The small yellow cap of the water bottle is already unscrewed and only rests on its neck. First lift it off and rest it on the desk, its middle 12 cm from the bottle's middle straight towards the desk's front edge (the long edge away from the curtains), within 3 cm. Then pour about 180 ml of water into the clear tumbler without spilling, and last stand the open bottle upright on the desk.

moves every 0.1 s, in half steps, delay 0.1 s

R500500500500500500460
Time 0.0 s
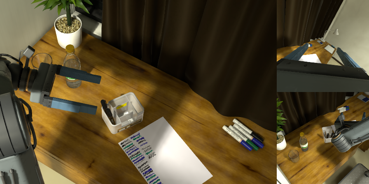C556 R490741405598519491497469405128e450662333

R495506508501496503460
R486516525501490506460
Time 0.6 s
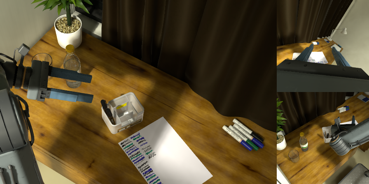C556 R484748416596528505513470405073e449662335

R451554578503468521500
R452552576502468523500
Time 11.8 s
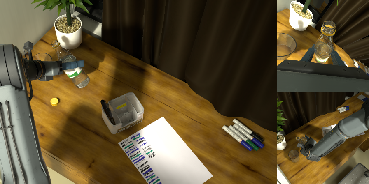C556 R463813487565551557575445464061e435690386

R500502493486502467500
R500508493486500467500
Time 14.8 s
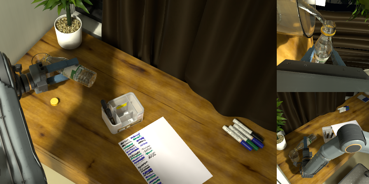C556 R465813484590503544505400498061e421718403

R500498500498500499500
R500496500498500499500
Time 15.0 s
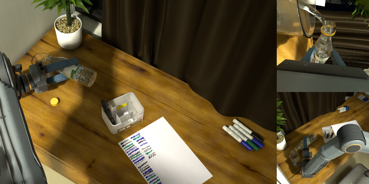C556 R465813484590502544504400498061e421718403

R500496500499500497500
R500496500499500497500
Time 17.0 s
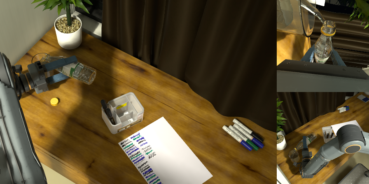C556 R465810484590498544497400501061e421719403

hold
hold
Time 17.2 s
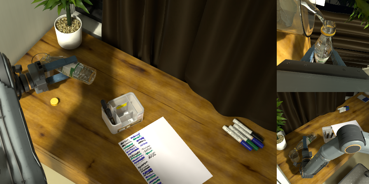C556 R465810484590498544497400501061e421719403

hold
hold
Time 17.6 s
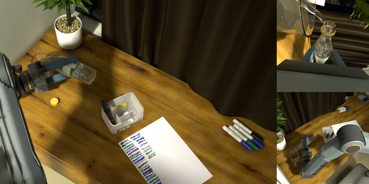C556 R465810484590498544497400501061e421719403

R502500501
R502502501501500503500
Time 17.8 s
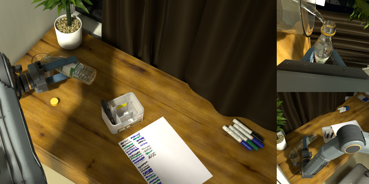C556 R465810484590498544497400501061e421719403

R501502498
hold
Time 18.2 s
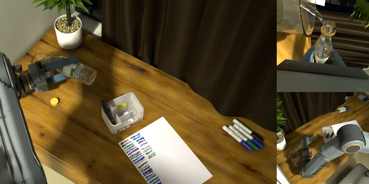C556 R465810484590499544498400501061e421718403

hold
hold
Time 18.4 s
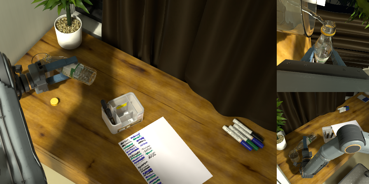C556 R465811484590499544498400501061e421719403

hold
hold
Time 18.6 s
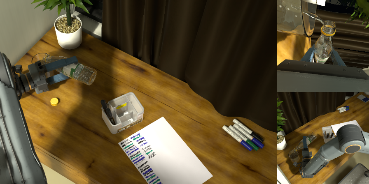C556 R465811484590499544498400501061e421719403

hold
hold
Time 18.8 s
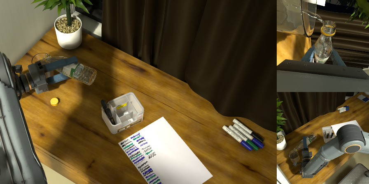C556 R465811484590499544498400501061e421719403

hold
hold
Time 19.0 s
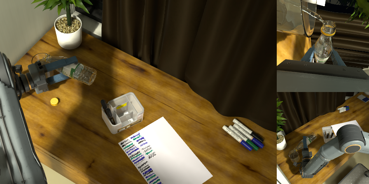C556 R465811484590499544498400501061e421719403

hold
hold
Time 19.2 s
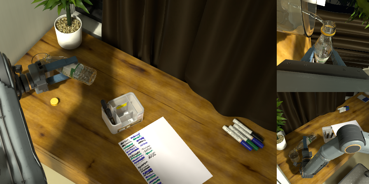C556 R465811484590499544498400501061e421719403

hold
R500496500
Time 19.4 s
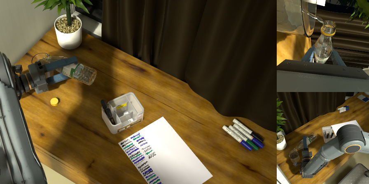C556 R465811484590499544498400501061e421719403

R500494500499500497500
R500494500498500496500
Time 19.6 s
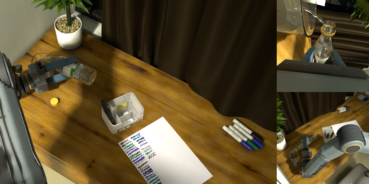C556 R465810484590499544498400501061e421718403

R500494500498500496500
hold
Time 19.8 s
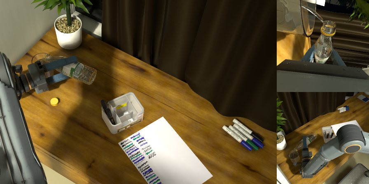C556 R465810484590498544497400502061e421719403

hold
hold
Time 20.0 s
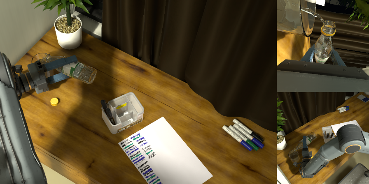C556 R465810484590498544496400502061e421719403

R500500500
R500506500502500504500
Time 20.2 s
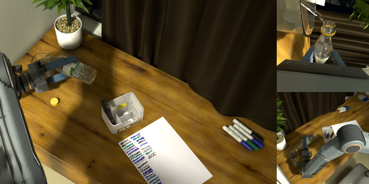C556 R465810484590498544496400502061e421719403

R501512498505500511500
R501518498507500514500
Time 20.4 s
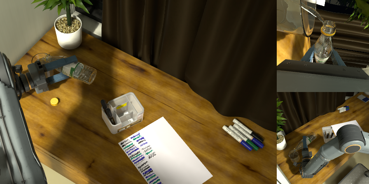C556 R465811484590499544498400501061e421718403

R500520500508500520500
R500520500509500523500
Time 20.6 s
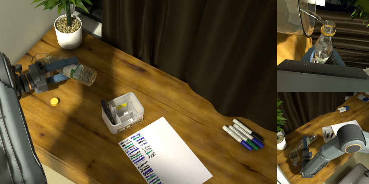C556 R465812484590502544503400499061e421718403

R500518500512500522500
R499514502512500522500
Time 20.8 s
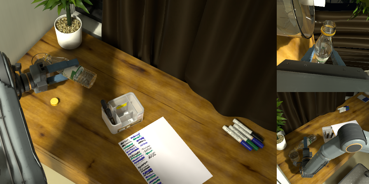C556 R465814484589508545511401495061e421716402

R496508502509500523500
R496504502509500523500
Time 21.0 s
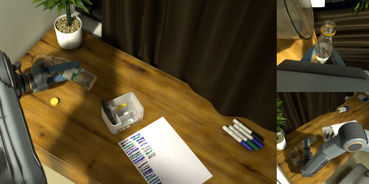C556 R465816484588513545520403490061e422715401

R496504502511500524500
R497498501511500527500
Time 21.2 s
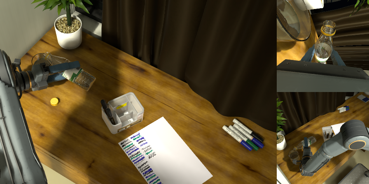C556 R464817484587520545529405486061e423712400

R497492501514500530500
R498488503515500532500
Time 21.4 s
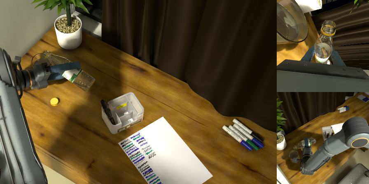C556 R464817484585526546538409482061e424708398

R498486503515500532500
R499486504516498534500
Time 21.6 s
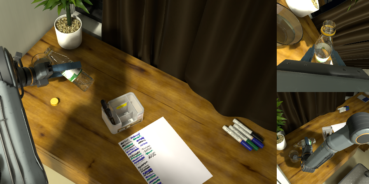C556 R464816485581533548549416476061e427703395

R500488507516498534500
R498492506515500532500
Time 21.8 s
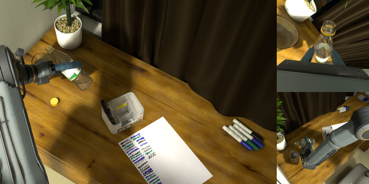C556 R464815485576541551560425471061e430698392

R497496508515500532500
R499498509516500534500
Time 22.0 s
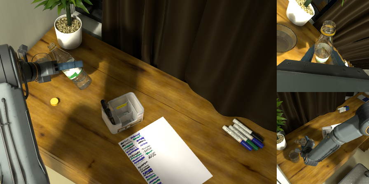C556 R463814486570547554568435467061e432694389

R500500507516500534500
R500500507515500532500
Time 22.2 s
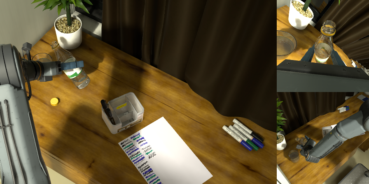C556 R463814487562553558578450462061e437689385

R499502509515498532500
R497502508515498532500
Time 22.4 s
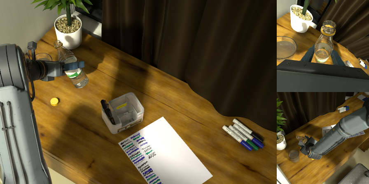C556 R463814488557556560582460460061e438688385

R499502509517500533500
R497506508515500532500
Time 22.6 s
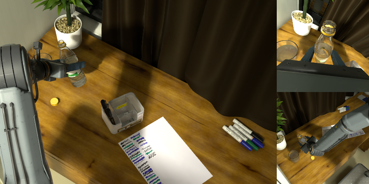C556 R463814489549559564587473458061e441685383

R497512508512498529500
R498516503510500521500
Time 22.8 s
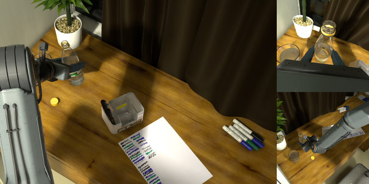C556 R463815490542561567589487456061e444684382

R499522502507500514500
R499526502
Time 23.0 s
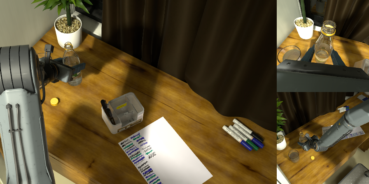C556 R462817490537561570590496456061e446684382

R500524500501500503500
R498514499
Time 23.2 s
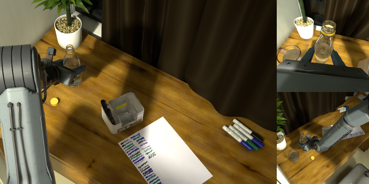C556 R462820491535562571590500456061e446686384

hold
hold
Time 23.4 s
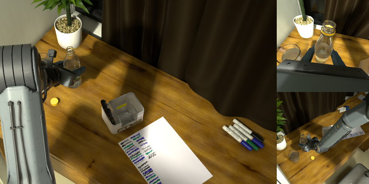C556 R462822491534562571590500456061e446687385

hold
hold
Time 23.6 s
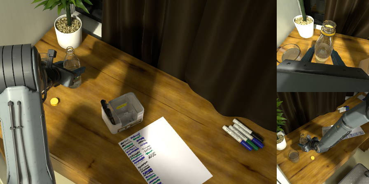C556 R462822490534562571590500456061e446687385

hold
hold
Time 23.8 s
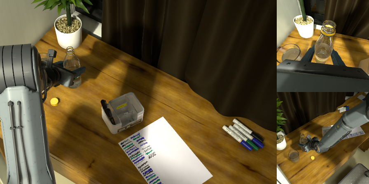C556 R462822490534562571590500456061e446687385

hold
hold
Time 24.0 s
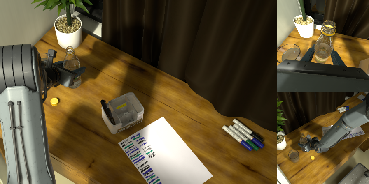C556 R462822490534562571590500456061e446687385

hold
hold
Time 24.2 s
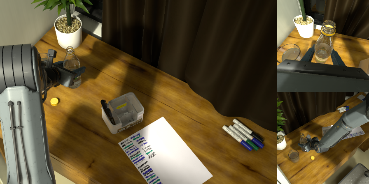C556 R462822490534562571590500456061e446687385

hold
hold
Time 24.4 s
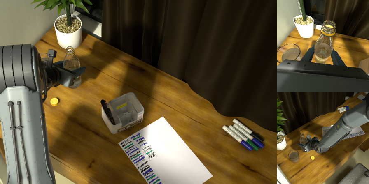C556 R462822490534562571590500456061e446687385

R500500500500500500540
R500500500500500500540
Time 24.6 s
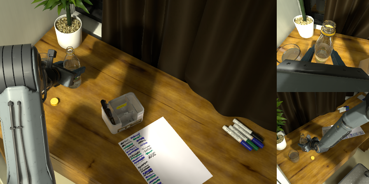C556 R462822490534562571590500456061e446687385

R500500500500500500540
R500500500500500500540
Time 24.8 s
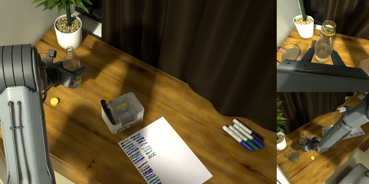C556 R462822490534562571590500456062e446687385

R500500500500500500521
hold
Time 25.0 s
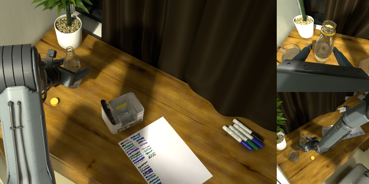C556 R462822490534562571590500456101e446687385

hold
hold
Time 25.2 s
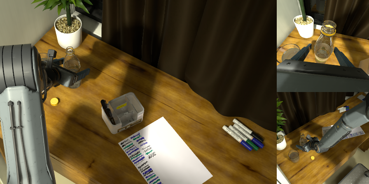C556 R462822491534562571590500456101e446687385

hold
hold
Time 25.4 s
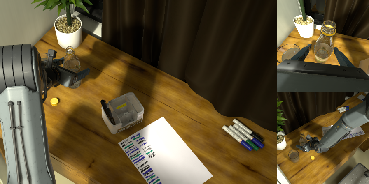C556 R462822491534562571590500456103e446687385

R497496491
R489490476
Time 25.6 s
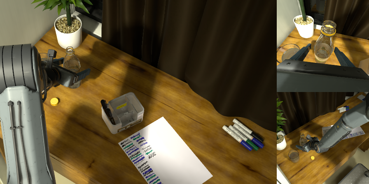C556 R462822491534562571590500456105e446687385

R480478458
R471468438
